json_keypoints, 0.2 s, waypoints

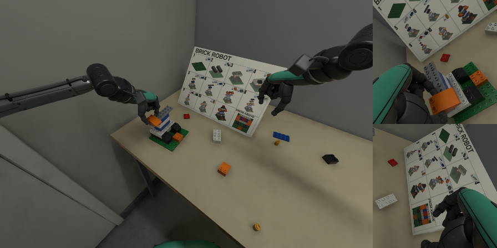R 464 -270 219, 0 0 -100, 96 26 0, 27, tips 15 18 124, 15 76 126, 6 44 75, -10 40 66, -21 39 60. L 521 112 129, 1 0 -100, -82 58 -1, 18, tips 15 -23 124, 15 -69 125, 7 -45 63, -10 -43 56, -22 -42 51. Base. Head -2 40. Camera 123 -3 487, 71 -3 -70, -4 -100 0
{"right": {"points": [463.9, -269.0, 339.3, 440.8, -275.8, 219.4, 486.6, -263.3, 219.2], "thumb": [14.9, 17.6, 124.4], "index": [14.9, 76.4, 125.6], "middle": [6.3, 43.6, 74.6], "ring": [-9.6, 40.1, 65.8], "little": [-21.1, 39.4, 59.7]}, "left": {"points": [520.4, 112.2, 248.7, 505.5, 123.1, 128.6, 536.9, 101.0, 128.8], "thumb": [14.7, -23.3, 124.5], "index": [14.7, -68.8, 125.3], "middle": [6.6, -44.6, 62.8], "ring": [-10.2, -42.8, 56.1], "little": [-21.8, -41.5, 51.2]}, "base": [0.0, 0.0, 0.000], "head": [-0.037, 0.694]}

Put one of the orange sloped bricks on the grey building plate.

{"right": {"points": [425.6, -218.2, 279.3, 404.7, -229.8, 159.3, 446.4, -206.4, 159.3], "thumb": [15.0, 16.8, 124.4], "index": [14.8, 76.8, 125.6], "middle": [6.2, 43.5, 75.1], "ring": [-9.7, 40.9, 66.2], "little": [-20.9, 39.4, 60.2]}, "left": {"points": [512.1, 132.6, 308.7, 493.7, 142.6, 188.7, 530.1, 122.1, 188.7], "thumb": [14.7, -20.3, 124.5], "index": [14.7, -71.9, 125.3], "middle": [6.6, -43.6, 67.8], "ring": [-10.2, -41.8, 58.1], "little": [-21.1, -40.6, 52.0]}, "base": [0.1, 0.0, 0.001]}
